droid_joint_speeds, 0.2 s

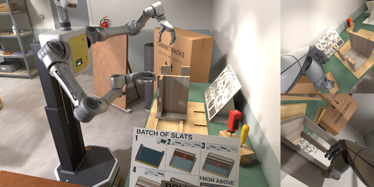R joints 43 35 -78 115 -45 -57 5, 604 12 1000, 99 -12 1, 12 99 0, 40, tips 14 23 134, 24 79 136, 6 79 135, -12 80 132. L joints 67 66 -35 109 79 -96 44, 649 295 1186, -17 0 -98, -97 16 17, 67, tips 12 -9 134, 25 -93 135, 7 -93 136, -12 -93 132. Torso joints 859. Base. Camera 814 -1159 1509, -22 86 -45, 97 23 -3

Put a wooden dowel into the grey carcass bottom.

[-0.01, -0.01, -0.01, 0.02, 0.00, -0.02, -0.02, 0.61, 0.000, 0.000, 0.000, 0.000, 0.000, 0.000, 0.000, 0.000, 0.000, 0.000, 0.000, 0.000, 0.00, 0.00, 0.00, -0.01, 0.00, 0.00, 0.00, 0.35, 0.000, 0.000, 0.000, 0.000, 0.000, 0.000, 0.000, 0.000, 0.000, 0.000, 0.000, 0.000, 0.000, 0.000, 0.000, 0.00]
